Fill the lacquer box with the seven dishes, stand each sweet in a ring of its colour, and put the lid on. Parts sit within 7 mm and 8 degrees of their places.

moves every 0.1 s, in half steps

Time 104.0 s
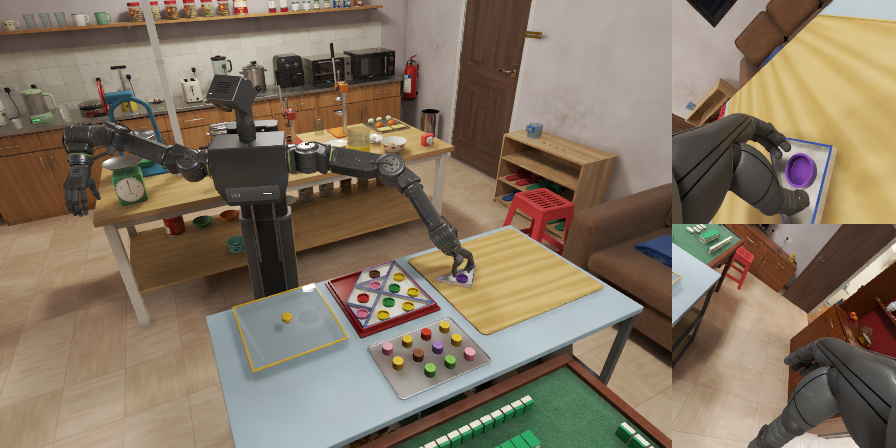C531 R311635518500600500508500400081t513490603i518589604m503590605r489590602l476588586e291613611 L600723538500600500414500449045t513490604i520432605m505432605r492466555l482467550e540643581

L519514515498494499500
L506506506
hold
L497500501500500500500
hold
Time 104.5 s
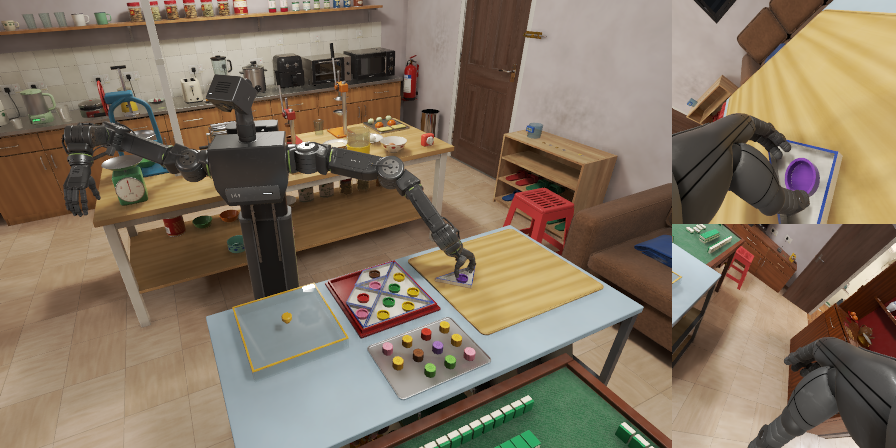C531 R311635518500600500508500400081t513490603i518589604m503590605r489590602l476588586e291613611 L601725539500600500415500447045t513490604i520432605m505432605r492466555l482467550e540645580

hold
L498500499
L498504499
L498512499
L497520501
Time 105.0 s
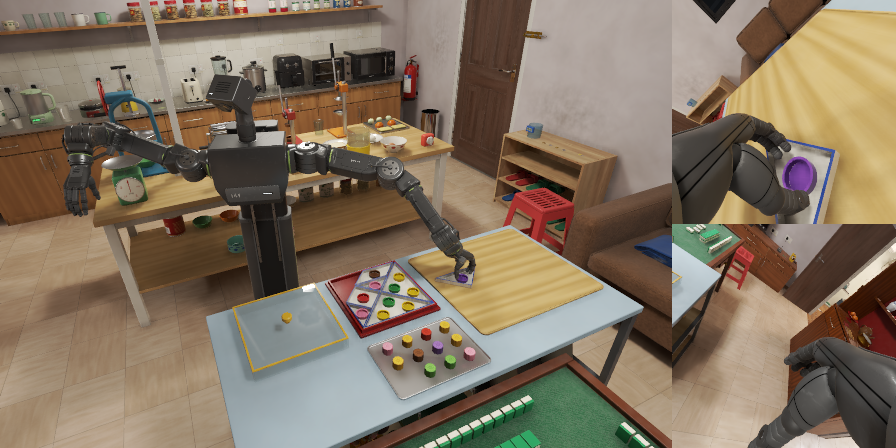C531 R311635518500600500508500400081t513490603i518589604m503590605r489590602l476588586e291613611 L601726539500600500415500447045t513490604i520432605m505432605r492466555l482467550e540645580

L497522501
L499522502
L499514502
hold
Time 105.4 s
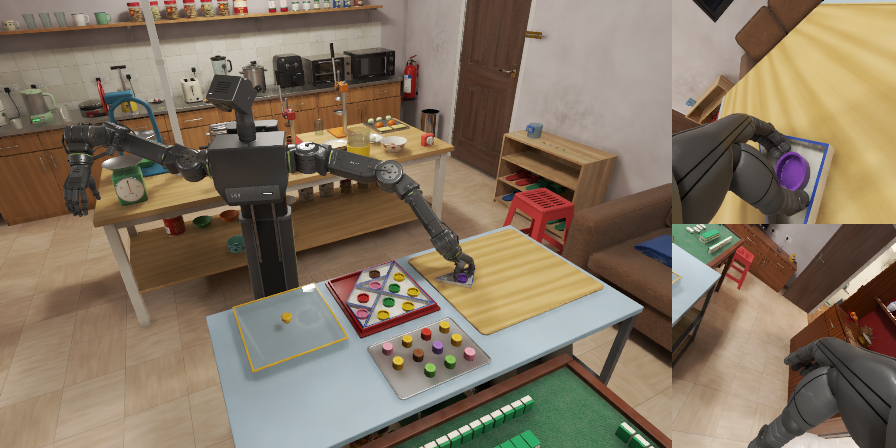C531 R311635518500600500508500400081t513490603i518589604m503590605r489590602l476588586e291613611 L601729539500600500415500447045t513490604i520432605m505432605r492466555l482467550e539647578

hold
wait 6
Lt500494500i500505500m500505500
hold
Lt500494500i500505500m500505500
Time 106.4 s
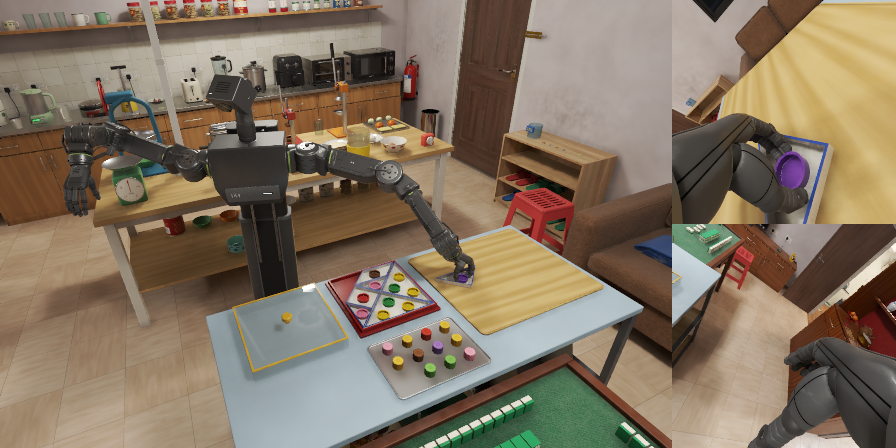C531 R311635518500600500508500400081t513490603i518589604m503590605r489590602l476588586e291613611 L601729539500600500415500447038t513486605i520436605m505435605r492466555l482467550e539648578

Lt500501500i500505500m500505500
Lt500497500i500502500m500502500
Lt501486497i499505499m500506498r500500499l500499499
Lt502475494i499509498m500509497r500500497l501500498
Lt502473492i499511497m500511496l501500498
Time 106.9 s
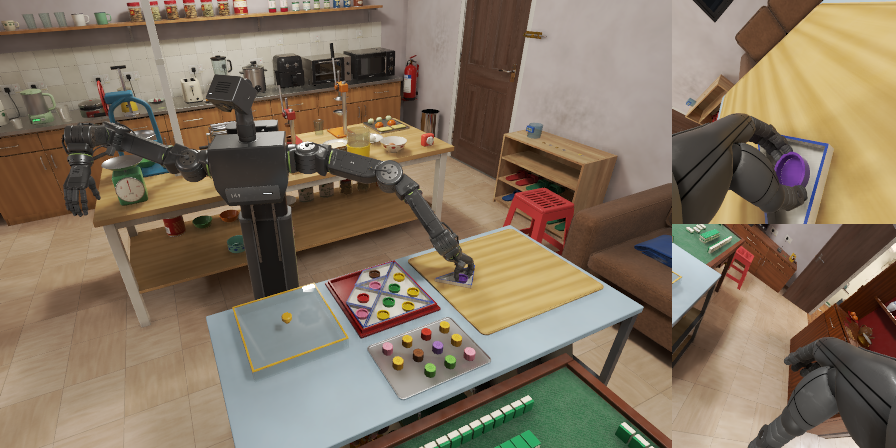C531 R311635518500600500508500400081t513490603i518589604m503590605r489590602l476588586e291613611 L601729539500600500415500447034t513484604i520438605m505437605r492466554l482467549e539648578

L499498502t502474493i499513497m500513496l501500498
Lr500500498l500500498
Lr500500498l500500498
Lr500500498l500500498
hold
Lr500500498l500499498
hold
Lr500500498l501501501
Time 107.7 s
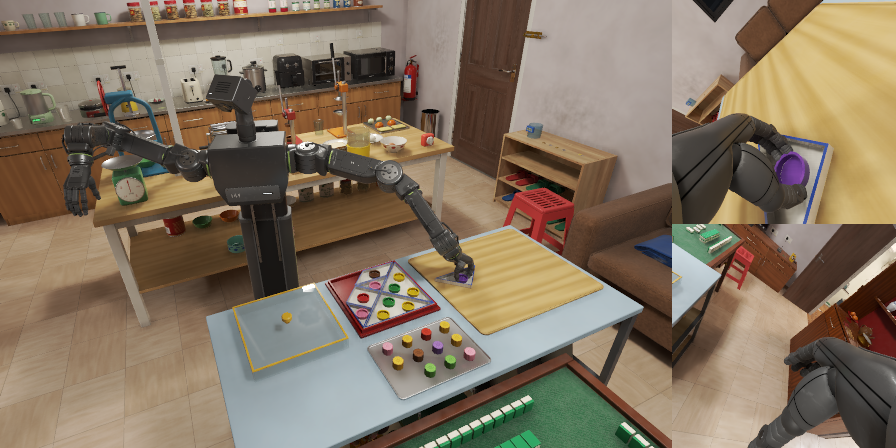C531 R311635518500600500508500400081t513490603i518589604m503590605r489590602l476588586e291613611 L601729539500600500415500447033t513484604i520438605m505437605r492466549l482467544e539648578

hold
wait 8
L499492502
L499482502
L499462502
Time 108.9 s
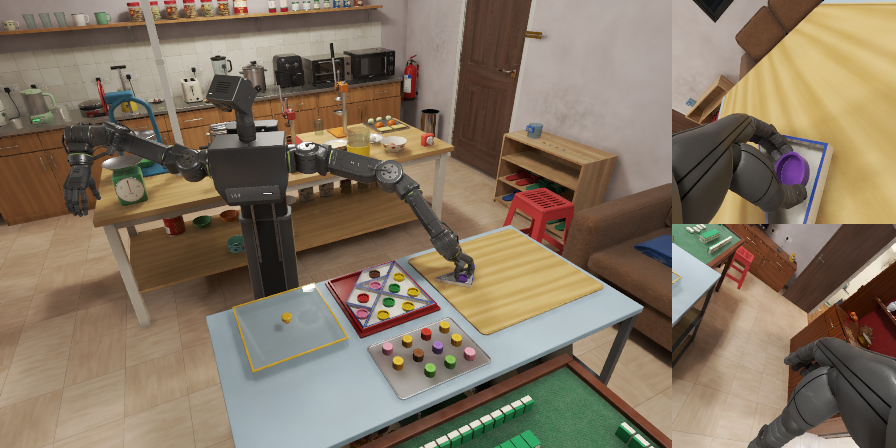C531 R311635518500600500508500400081t513490603i518589604m503590605r489590602l476588586e291613611 L601729539500600500415500447033t513484604i520438605m505437605r492466548l483468546e539647578

L497446501500502500500
L494438501
L489444502500506500500
L476462501500516500500
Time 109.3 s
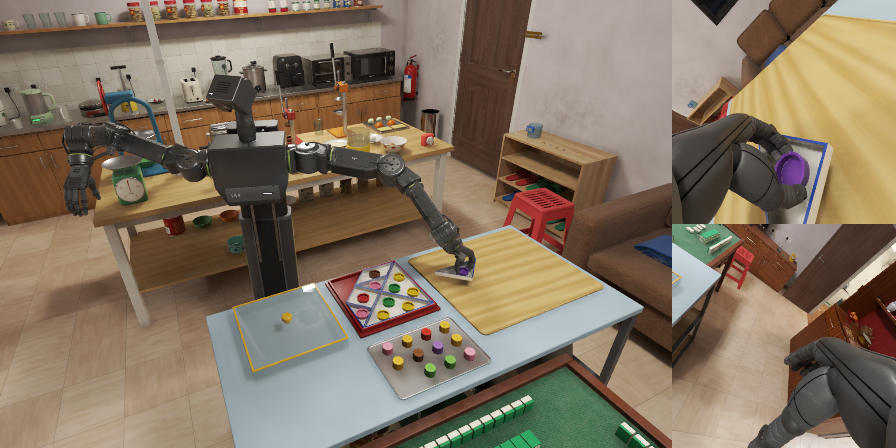C531 R311635518500600500508500400081t513490603i518589604m503590605r489590602l476588586e291613611 L600721539500600500414500448033t513484604i520438605m505437605r492466548l483468546e541643583

L460480500500526500500
L442490499500538500500
L428494497500544500500
L421496497500550500500
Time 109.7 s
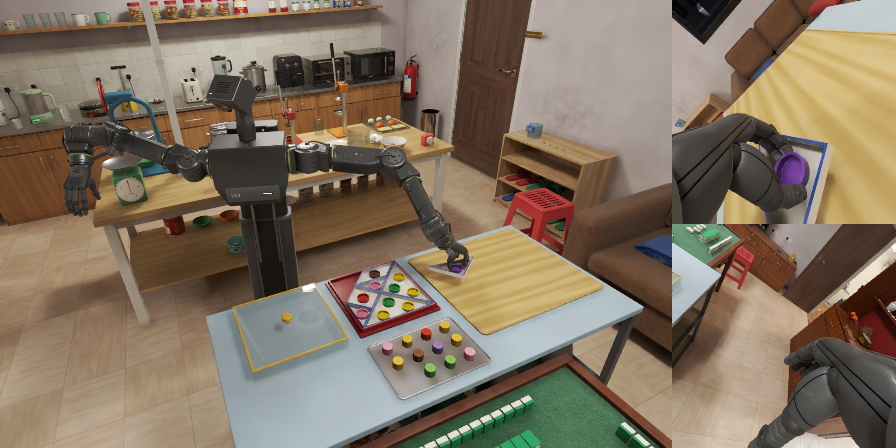C531 R311635518500600500508500400081t513490603i518589604m503590605r489590602l476588586e291613611 L593718539500600500407501463033t513484604i520438605m505437605r492466548l483468546e543641592

L418498498500552500500
L418498498499552502500
L418498498499552502500
L420498499499550502500
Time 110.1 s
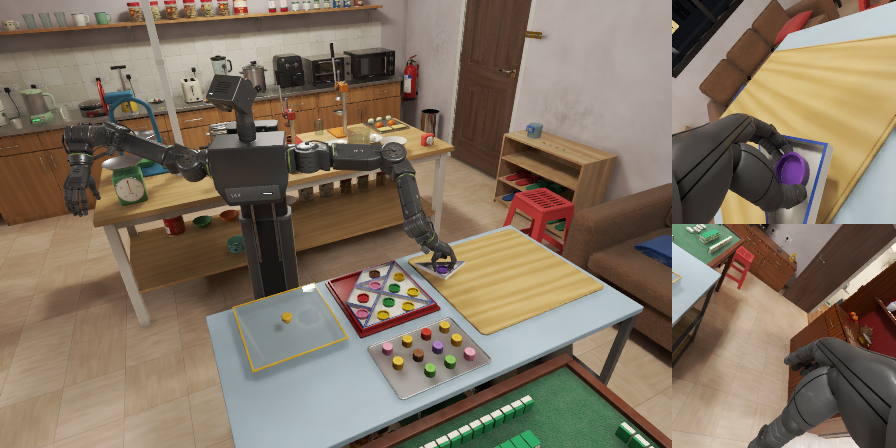C531 R311635518500600500508500400081t513490603i518589604m503590605r489590602l476588586e291613611 L581718538501600500400501491033t513484604i520438605m505437605r492466548l483468546e544640603

L420498499500552500500
L420500499500552500500
L419500501502552501500
L418500498501552503500e494504539
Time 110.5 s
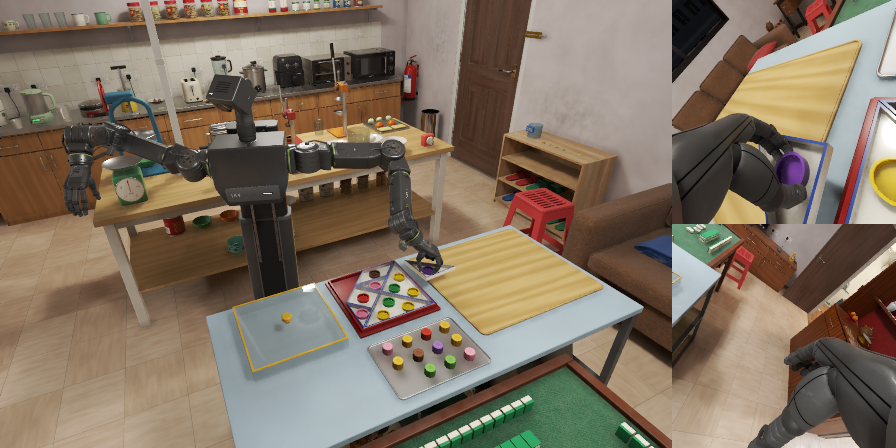C531 R311635518500600500508500400081t513490603i518589604m503590605r489590602l476588586e291613611 L568718537501600500402501519033t513484604i520438605m505437605r492466548l483468546e543640610

L418498498501550503500e495506537
L418498498499552502500
L420498499499552502500
L420498499499552502500
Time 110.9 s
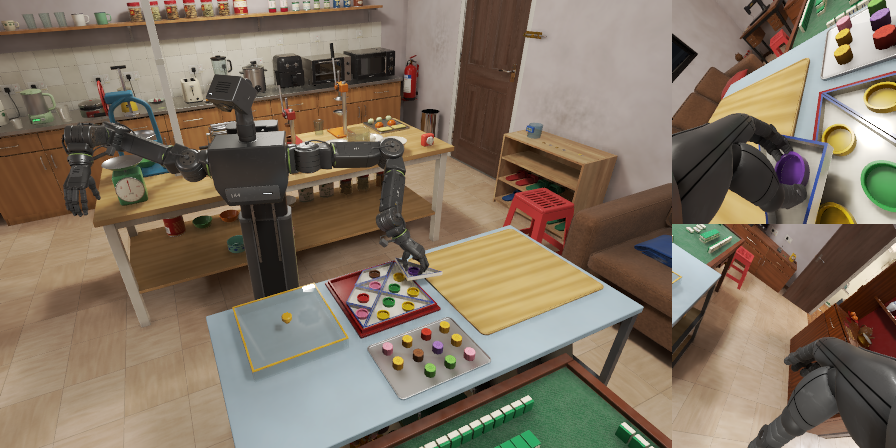C531 R311635518500600500508500400081t513490603i518589604m503590605r489590602l476588586e291613611 L555718536500600500411500545033t513484604i520438605m505437605r492466548l483468546e543641615

L420498499500552500500
L420498499500552500500
L420500499500552500500
L420500499499552502500
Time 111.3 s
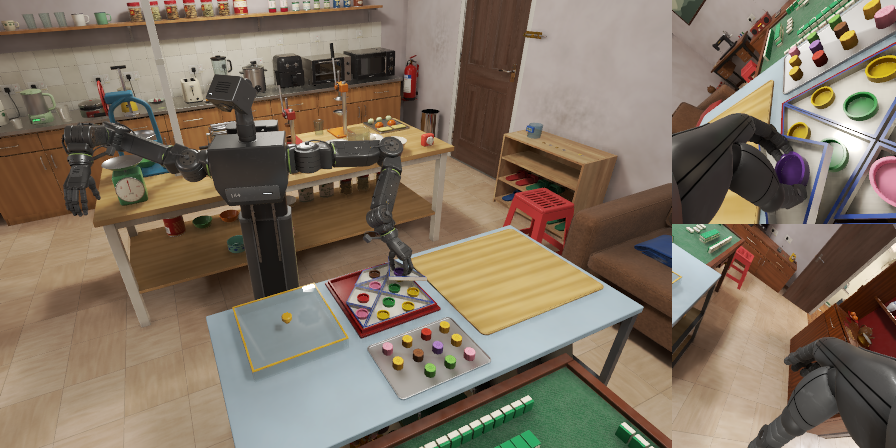C531 R311635518500600500508500400081t513490603i518589604m503590605r489590602l476588586e291613611 L543718536501600500427501568033t513484604i520438605m505437605r492466548l483468546e542641618

L420500499501550503500
L420498499501550503500
L418498498500550500500
L419498496500552500500
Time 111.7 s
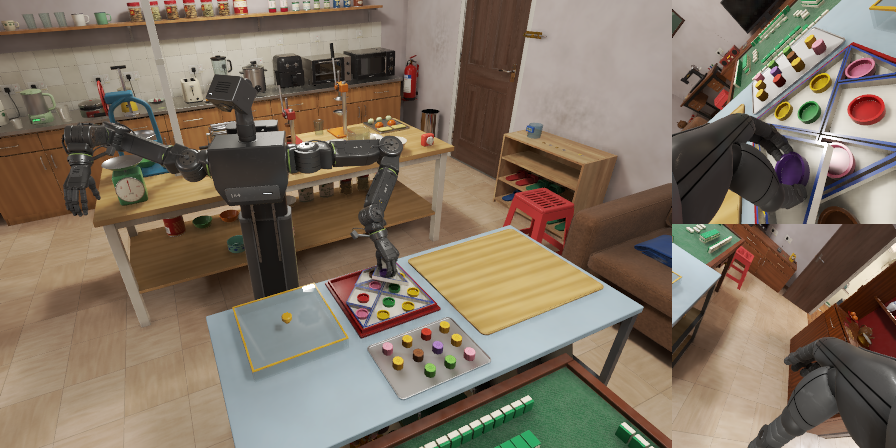C531 R311635518500600500508500400081t513490603i518589604m503590605r489590602l476588586e291613611 L531718535500600500448500586033t513484604i520438605m505437605r492466548l483468546e542640619

L419498496500552500500
L421498497499552502500
L420498499499552502500
L420500499499552502500
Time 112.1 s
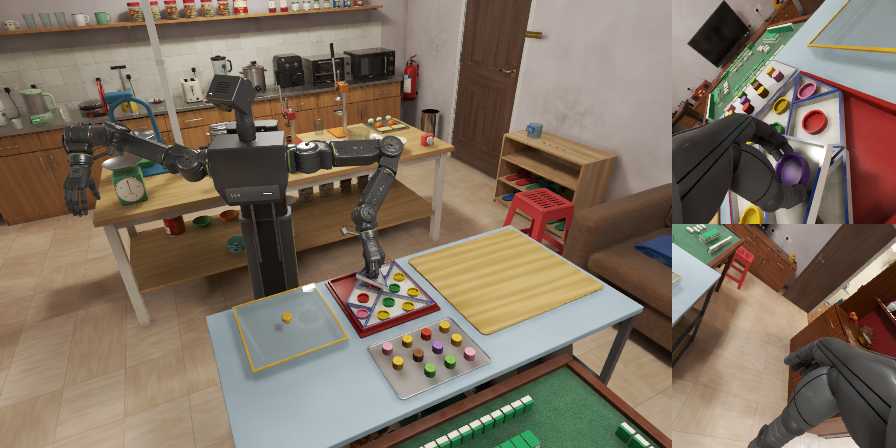C531 R310635518500600500508500400081t513490603i518589604m503590605r489590602l476588586e291613611 L518718535500600500474500597033t513484604i520438605m505437605r492466548l483468546e542640617

L420500499500552500500
L421502497500552500500
L421504497500550500500
L427512499502548501500
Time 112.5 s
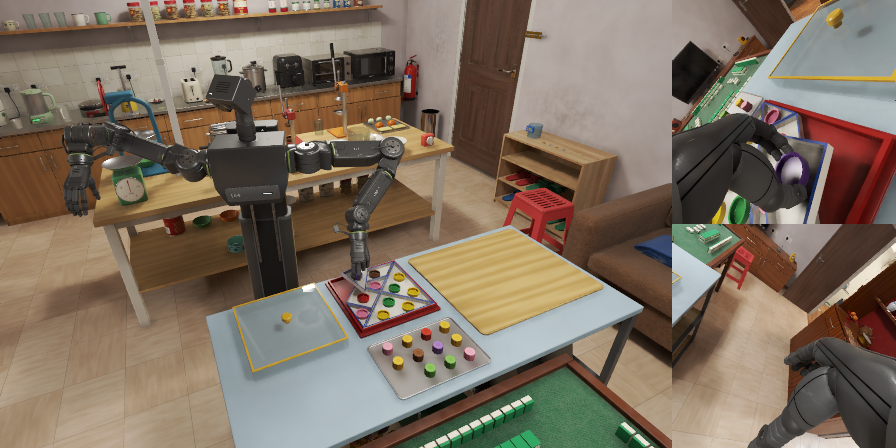C531 R310635518500600500508500400081t513490603i518589604m503590605r489590602l476588586e291613611 L506719534501600500502500600033t513484604i520438605m505437605r492466548l483468546e543640613

L436518500502542501500
L452518500499530502500
L469514500499520502500
L483508501
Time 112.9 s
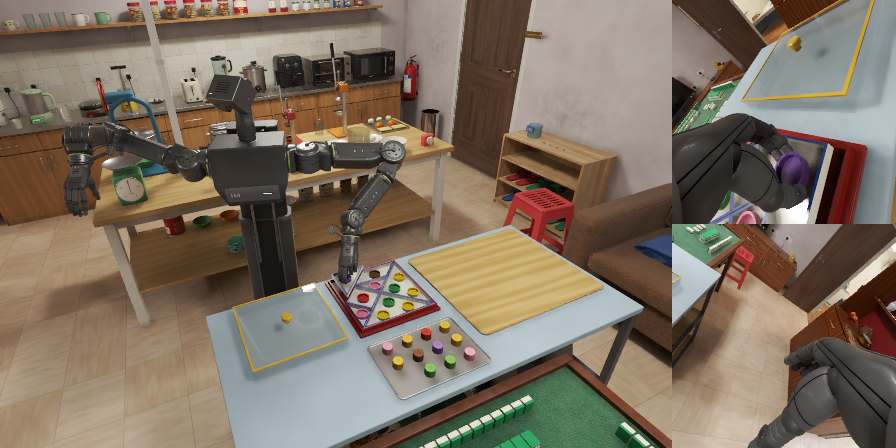C531 R310635518500600500508500400081t513490603i518589604m503590605r489590602l476588586e291613611 L497721534500600500521500598033t513484604i520438605m505437605r492466548l483468546e544641607

hold
hold
hold
L499498502499500497500
L499498502500500496500
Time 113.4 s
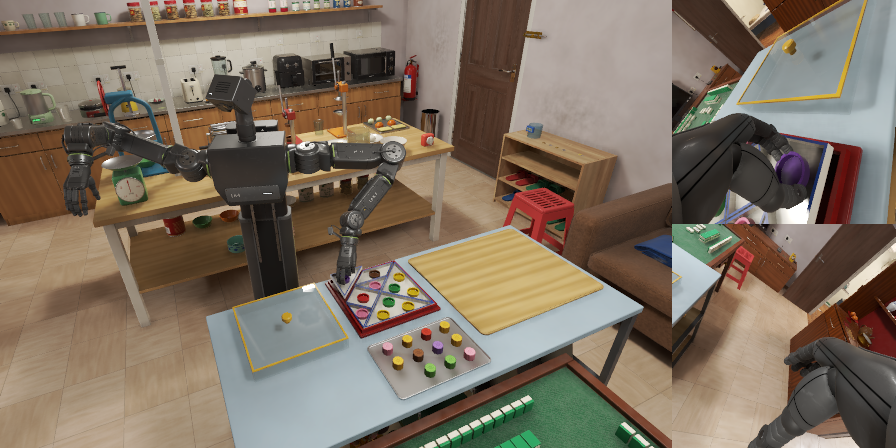C531 R310635518500600500508500400081t513490603i518589604m503590605r489590602l476588586e291613611 L496722534500600500523500597033t513484604i520438605m505437605r492466548l483468546e544641606

L499500502499500494500
L499504502500500496500
L498508503
L499512502
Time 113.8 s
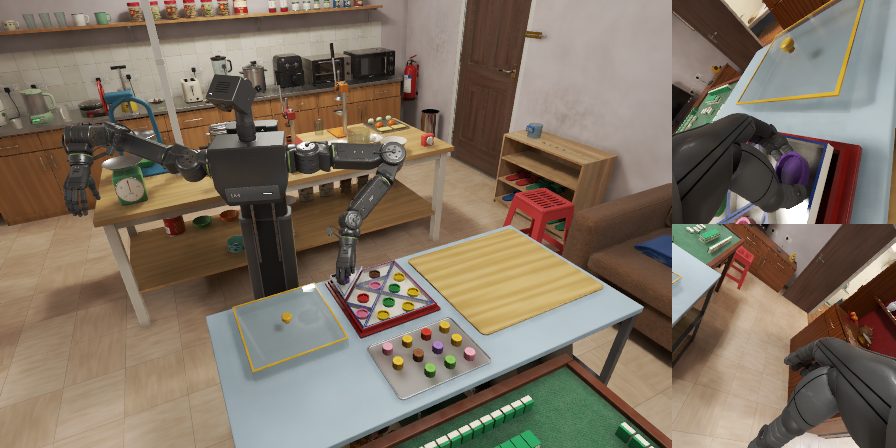C531 R310635518500600500508500400081t513490603i518589604m503590605r489590602l476588586e291613611 L496723534503600500523499597033t513484604i520438605m505437605r492466548l483468546e544641605

L499518502
L499522502
L499522502
L499522502
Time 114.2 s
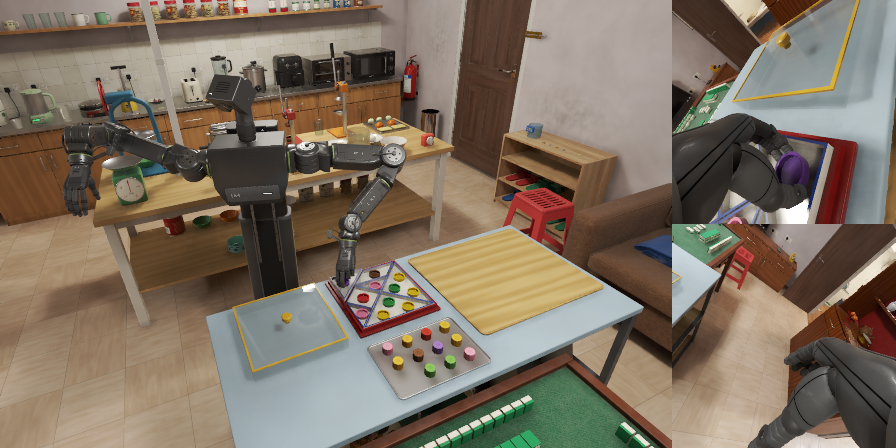C531 R310635518500600500508500400081t513490603i518589604m503590605r489590602l476588586e291613611 L496726534503600500523499597033t513484604i520438605m505437605r492466548l483468546e544642603

L501516503
L501512503
hold
hold
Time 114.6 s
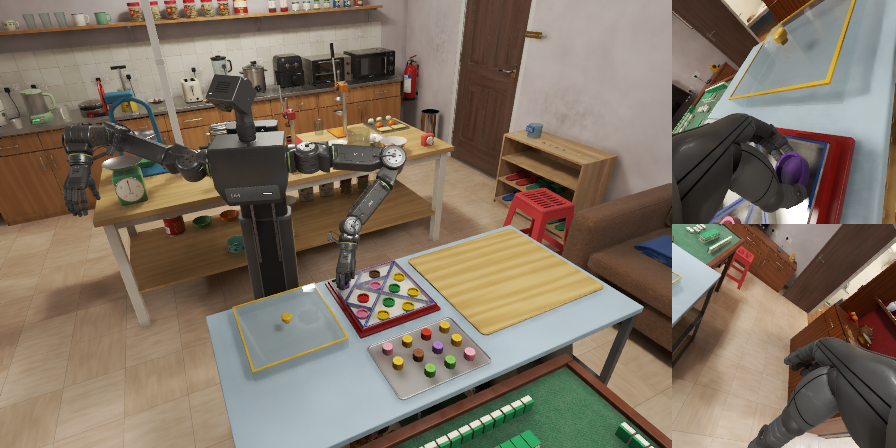C531 R310635518500600500508500400081t513490603i518589604m503590605r489590602l476588586e291613611 L496728534503600500523499597033t513484604i520438605m505437605r492466548l483468546e544643602

L499500502
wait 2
Lt501481495i499509498m500510497
Lt500493499i500503499m500503499
Lt500501500i500499500m500499500
L501498503t500501500i500499500m500499500
L501492503t500502500i500498500m500498500
L501482503t500502500i500498500m500498500
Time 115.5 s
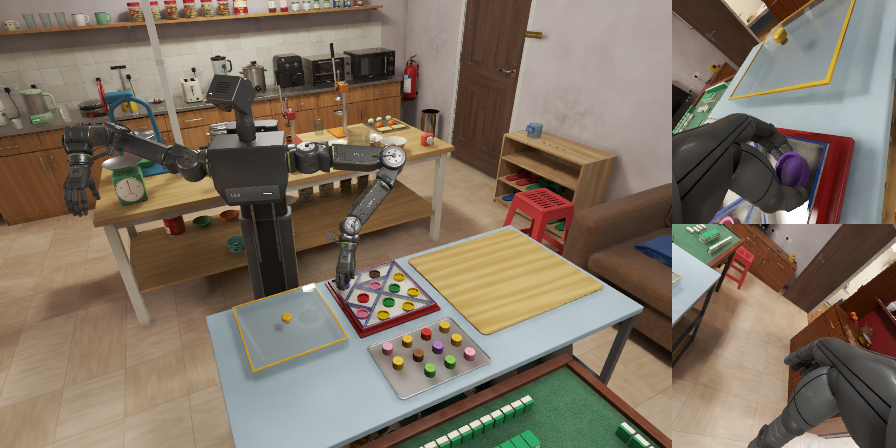C531 R310635518500600500508500400081t513490603i518589604m503590605r489590602l476588586e291613611 L496728534503600500523499597038t513486604i521436605m505435605r492466548l483468546e544643602

L499456502t500505500i500495500m500495500r500500501l500500501
L499432502t500504500i500496500m500497500r500501502l500500502
L500412500t500502500m500499500r500500504l500500503
L501408503
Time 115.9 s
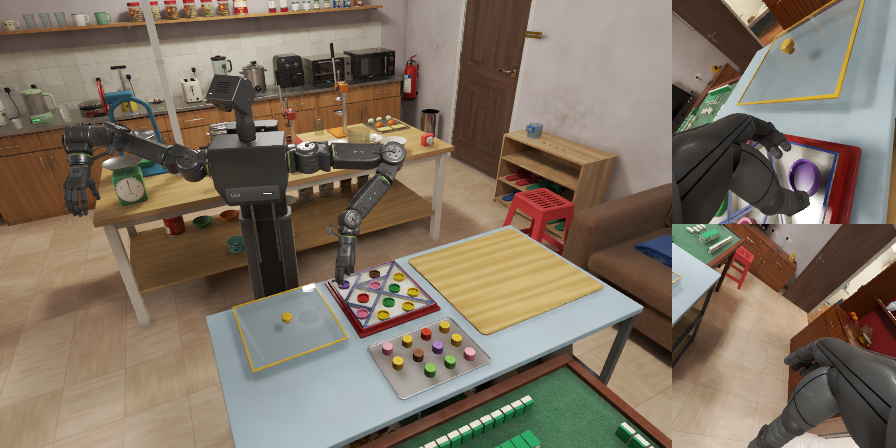C531 R310635518500600500508500400081t513490603i518589604m503590605r489590602l476588586e291613611 L496720534503600500523499597046t513490605i521432605m505431605r492467551l482468547e544641607

L501424503i499500500l500499502
L501446503r500500502l500500501
Ll500500501
Lr499500502l500500501
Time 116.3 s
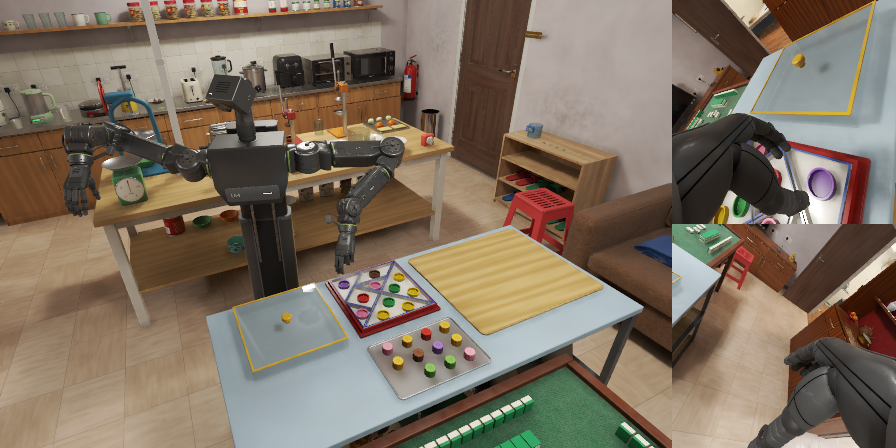C531 R310635518500600500508500400081t513490603i518589604m503590605r489590602l476588586e291613611 L496709534503600500523499597045t513490605i520432605m505432605r492467553l482468549e543639612

hold
L499498502
Lr500500501
hold
B500500499
B499504492
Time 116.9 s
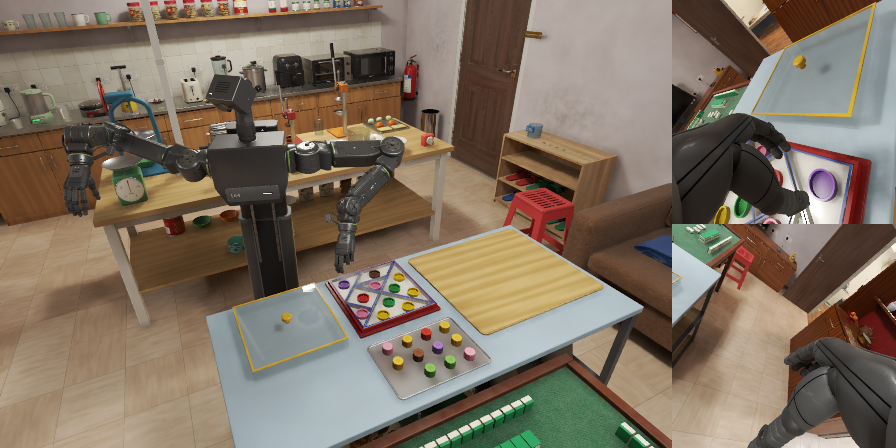C531 R310635518500600500508500400081t513490603i518589604m503590605r489590602l476588586e291613611 L495709534503600500523499597045t513490605i520432605m505432605r492467555l482467550e543639612

B496510480
B494517464
B492523451
B490529439
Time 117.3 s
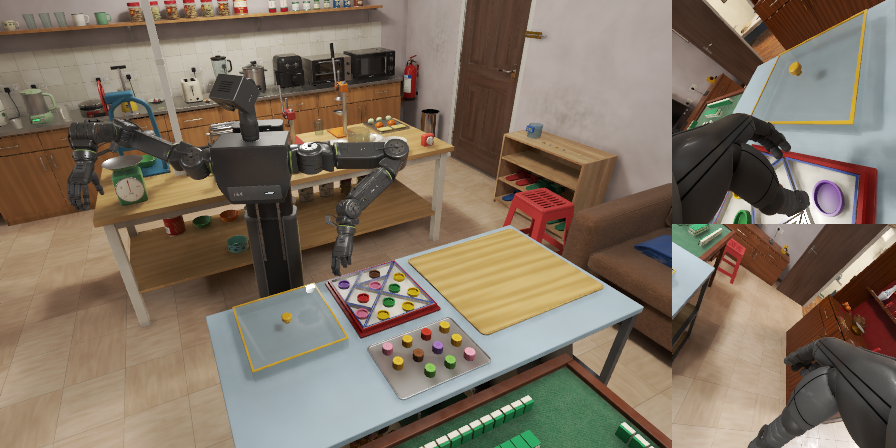C531 R307635530500600500499500400081t513490603i518589604m503590605r489590602l476588586e297613624 L493709529503600500532499595045t513490605i520432605m505432605r492467555l482467550e548639603

B489533430
B488535424
B489536422
B489536424
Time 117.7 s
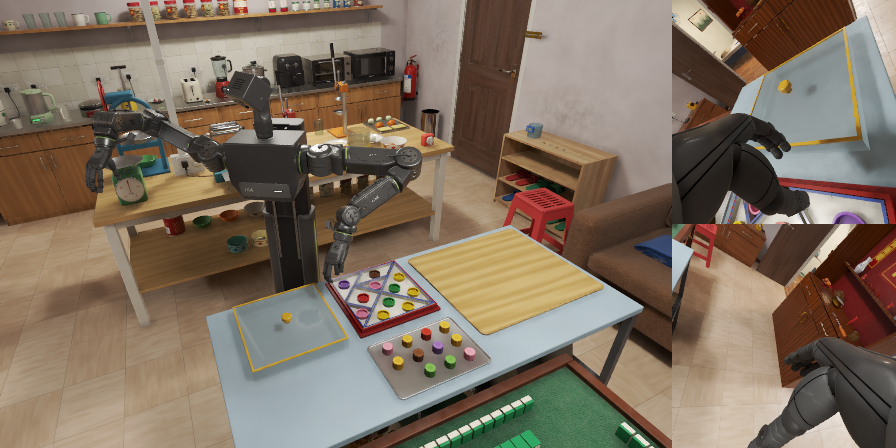C531 R306635559500600500478500402081t513490603i518589604m503590605r489590602l476588586e314613653 L487709520503600499551499586045t513490605i520432605m505432605r492467555l482467550e556639580

B489534428
B490530436
B491525446
B493519459
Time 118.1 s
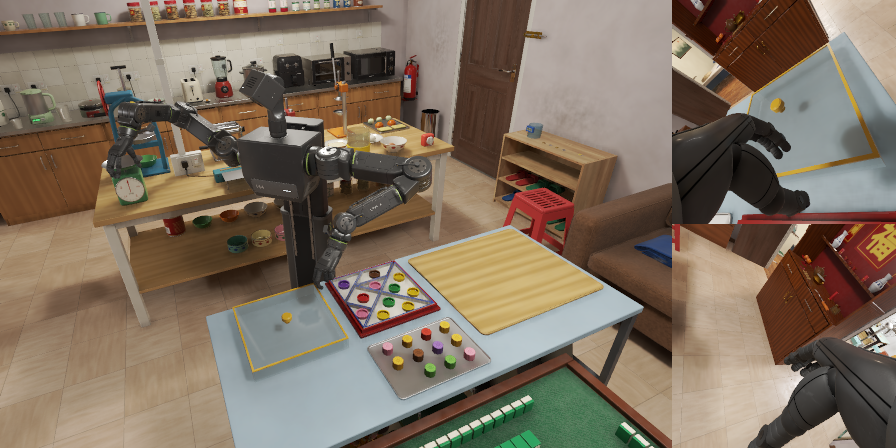C531 R310634585500600500461500408081t513490603i518589604m503590605r489590602l476588586e335613676 L481709512502600499566499575045t513490605i520432605m505432605r492467555l482467550e559639559

B495512473
B498506488
hold
hold
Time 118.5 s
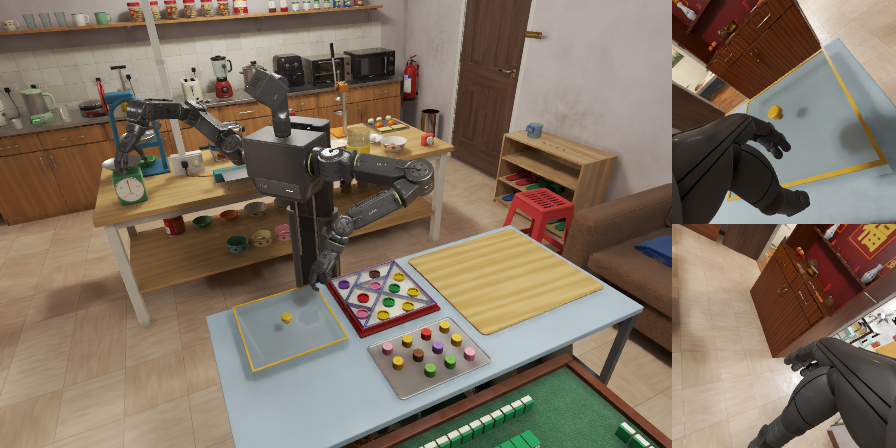C531 R312635591500600500456500410081t513490603i518589604m503590605r489590602l476588586e342613681 L479709510502600499570499572045t513490605i520432605m505432605r492467555l482467550e560639553

hold
hold
hold
L507500497t500502500i500497500m500497500
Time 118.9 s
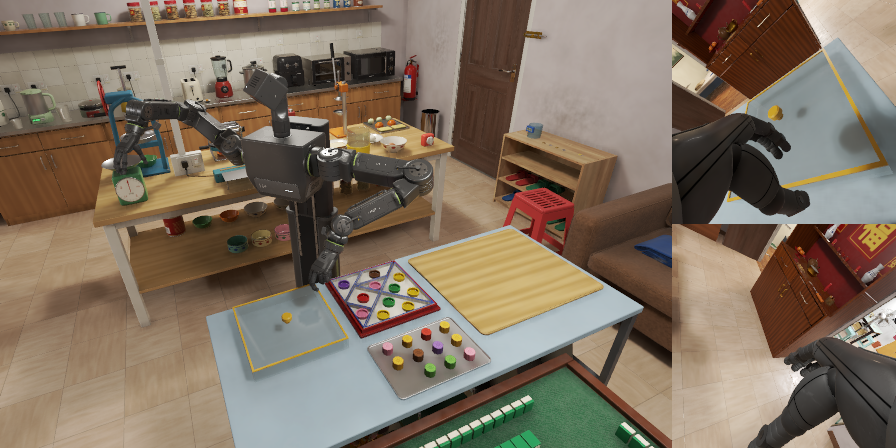C531 R312635591500600500456500410081t513490603i518589604m503590605r489590602l476588586e342613681 L479709511503600499570499572045t513490605i520432605m505432605r492467555l482467550e560639553

L512502489t500503500
L528506471m500497500
L547508452
L567512431
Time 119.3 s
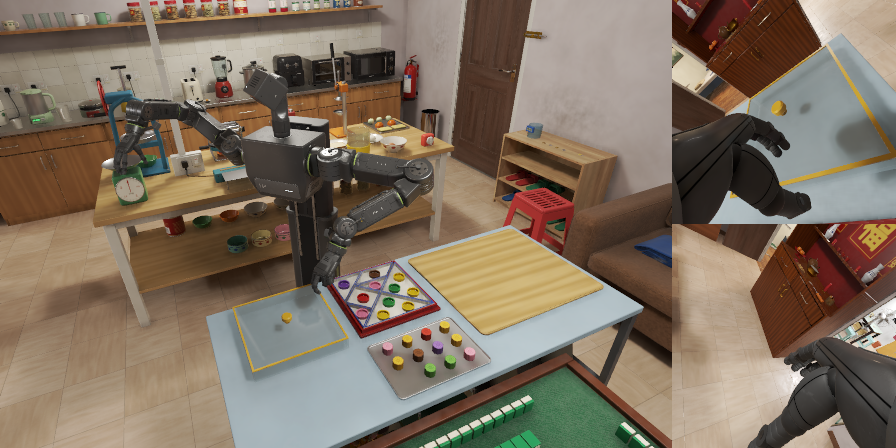C531 R311635591500600500456500410081t513490603i518589604m503590605r489590602l476588586e342613681 L482710507503600499570499572051t513493605i520429605m505429605r492467555l482467550e560639555

L580516418501500503500
L588518409
L592518404
L593516403
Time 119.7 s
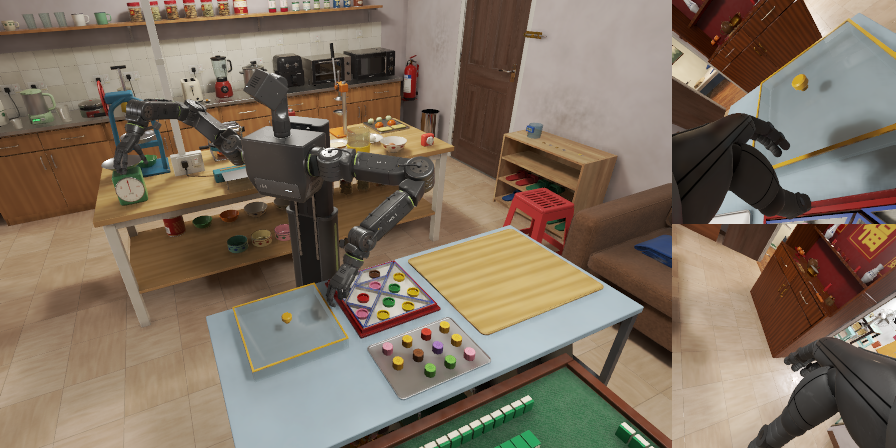C531 R312635591500600500456500410081t513490603i518589604m503590605r489590602l476588586e342613681 L495713494501600500570499572051t513493605i520429605m505429605r492467555l482467550e561637556

L593516403
L593516403499500502500
L592518404
L592520404
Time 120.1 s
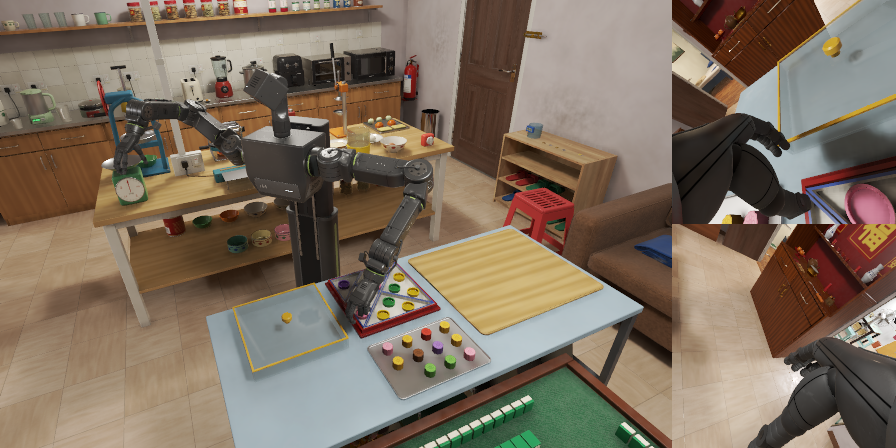C531 R312635591500600500456500410081t513490603i518589604m503590605r489590602l476588586e342613681 L509716478501600500570499572051t513493605i520429605m505429605r492467555l482467550e559638551

L591524406
L585532412
L573536423
L553532443
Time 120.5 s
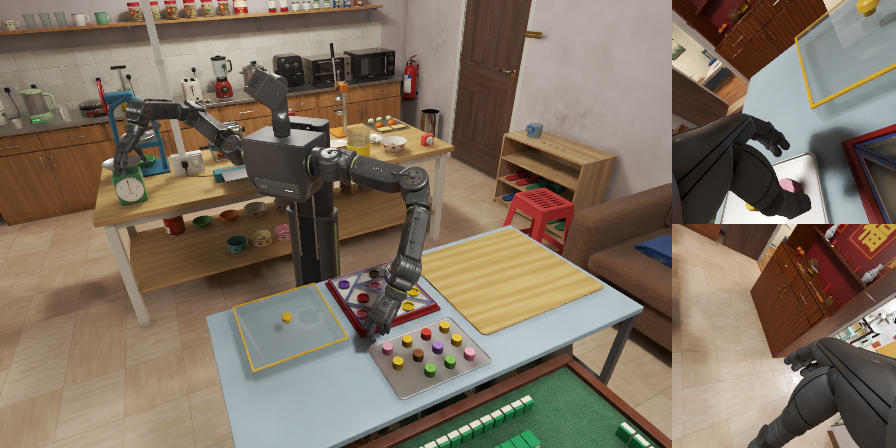C531 R312635591500600500456500410081t513490603i518589604m503590605r489590602l476588586e342613681 L523720464500600500570500572051t513493605i520429605m505429605r492467555l482467550e554642543

L534524465500500500500
hold
L508506495
hold
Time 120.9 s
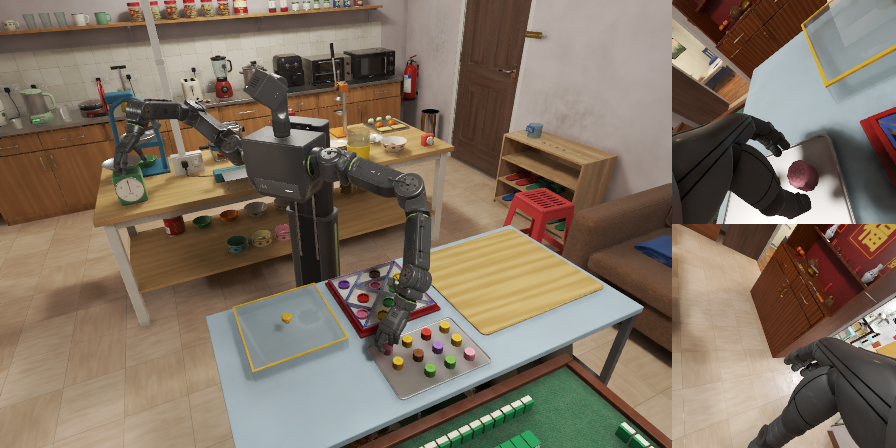C531 R312635591500600500456500410081t513490603i518589604m503590605r489590602l476588586e342613681 L527723459500600501570500572051t513493605i520429605m505429605r492467555l482467550e551644539

hold
hold
L499506502t500497500i500503500m500503500
L498512503t500495500i500506500m500505500
L498520503t500495500m500505500
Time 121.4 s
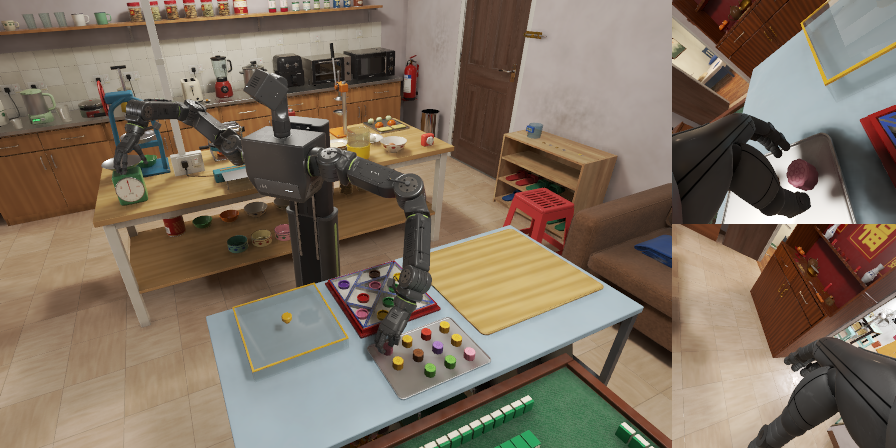C531 R312635591500600500456500410081t513490603i518589604m503590605r489590602l476588586e342613681 L527724459500600500570500572046t513491605i520432605m505431605r492467555l482467550e550644538

L501522503t500495500i500505500m500505500
L501518503t500496500i500505500m500505500
Lt500496500m500505500
Lt500496500i500504500m500505500
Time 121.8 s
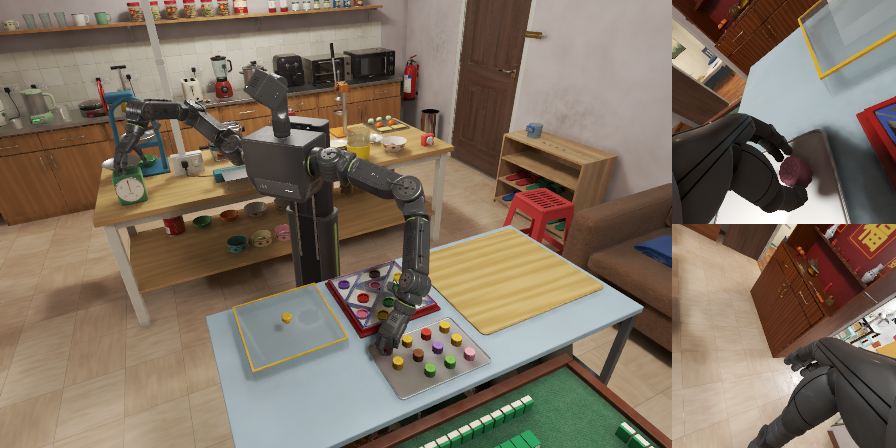C531 R312635591500600500456500410081t513490603i518589604m503590605r489590602l476588586e342613681 L527727459500600500570500572035t513485605i520438605m505437605r492467555l482467550e550645537

Lt500496500i500504500m500505500
Lt500496500i500504500m500505500
Lt500496500i500504500m500505500
Lt500495500i500504500m500505500
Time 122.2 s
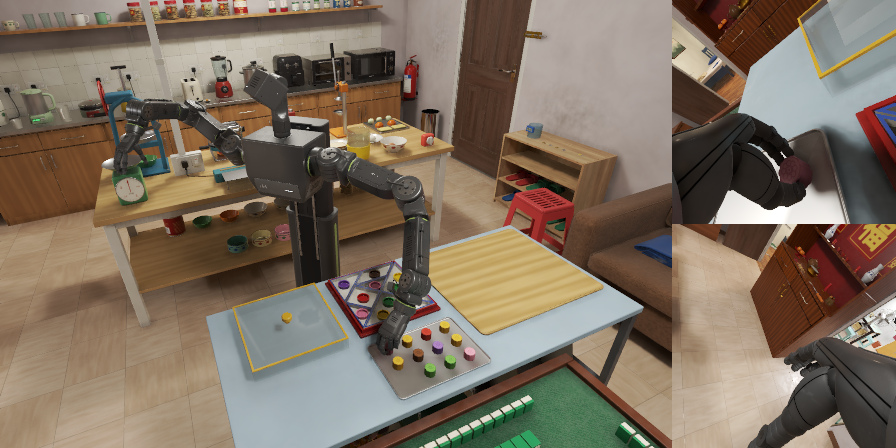C531 R312635591500600500456500410081t513490603i518589604m503590605r489590602l476588586e342613681 L527727459500600500570500572026t513482605i520442605m505443606r492467555l482467550e550645537

Lt500498500i500499500m500501500
Lt500494499i500501500m500502499r500500499l500500499
L501492503t500493498i500502499r500500498l501500498
L501484503t500492498i500504499m500505498r500500497
L502464501l501500498
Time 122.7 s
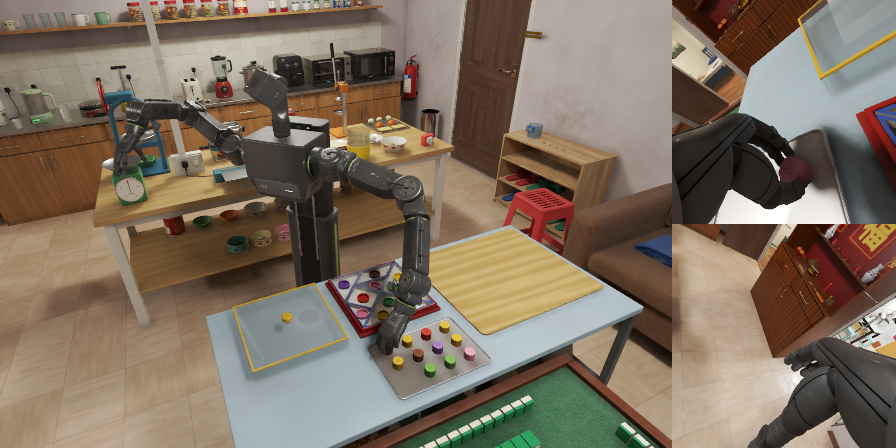C531 R312635591500600500456500410081t513490603i518589604m503590605r489590602l476588586e342613681 L527727460500600500570500572024t513480604i520443605m505444606r492467553l482467549e550645538

L501446503t500494499r500500498l500500498
L497442508r500500498
L492448516r500499498l500499498
L483466539
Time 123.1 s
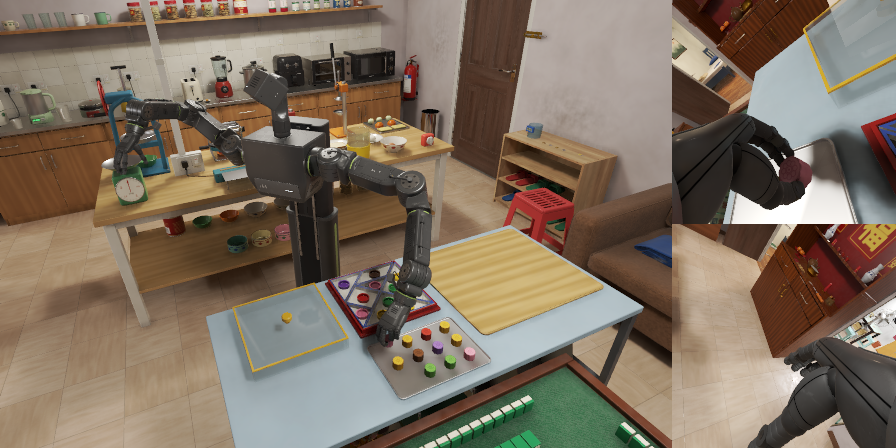C531 R312635591500600500456500410081t513490603i518589604m503590605r489590602l476588586e342613681 L527719460500600500570500572024t513480604i520443605m506444605r492466551l482467546e553642541

L472480563
L461492591
Re500500500 L452496609e542482576
L447498620
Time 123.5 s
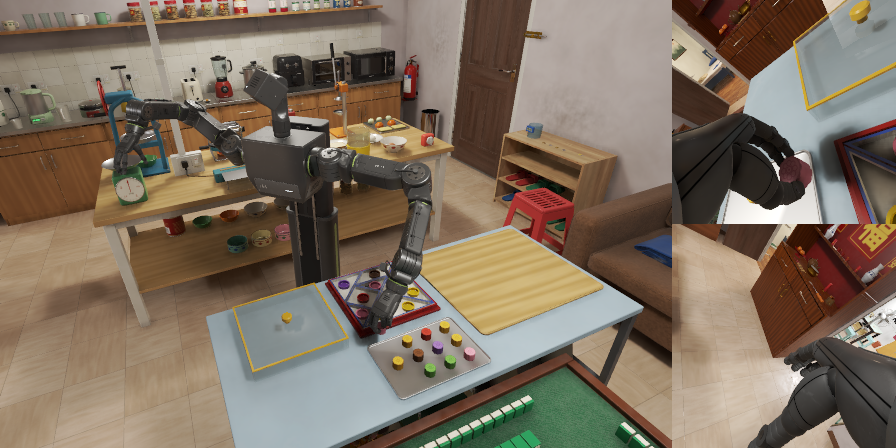C531 R312635591500600500456500410081t513490603i518589604m503590605r489590602l476588586e342613681 L522717472501600500570499572024t513480604i520443605m506444605r492466550l482466546e558639550

L443498623
L448502616
L453504603
L465512577
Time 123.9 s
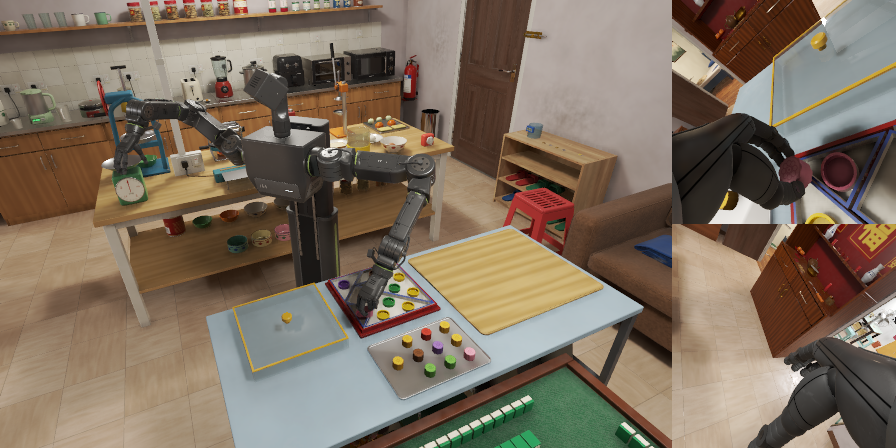C531 R312635591500600500456500410081t513490603i518589604m503590605r489590602l476588586e342613681 L514717489501600500570500572024t513480604i520443605m506444605r492466550l482466546e563636561

L477518552
L488518526
L494514510
L498508503
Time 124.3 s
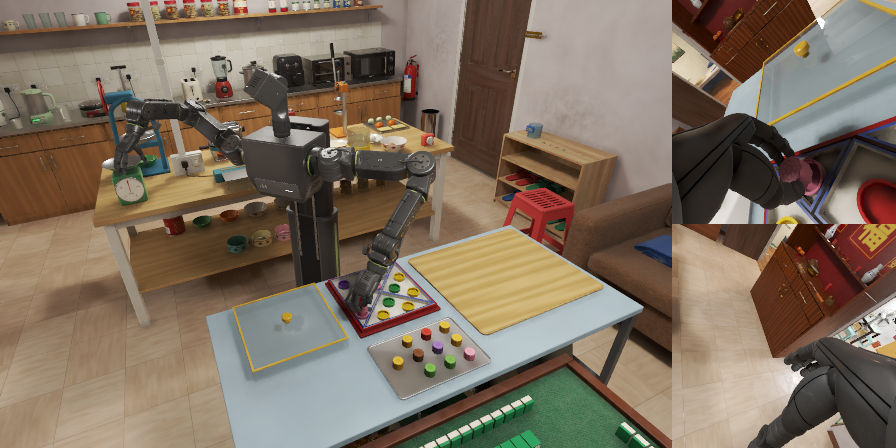C531 R312635591500600500456500410081t513490603i518589604m503590605r489590602l476588586e342613681 L511720496500600500570500572024t513480604i520443605m506444605r492466550l482466546e563635562

Lt501493499r500499499
hold
hold
L499502502
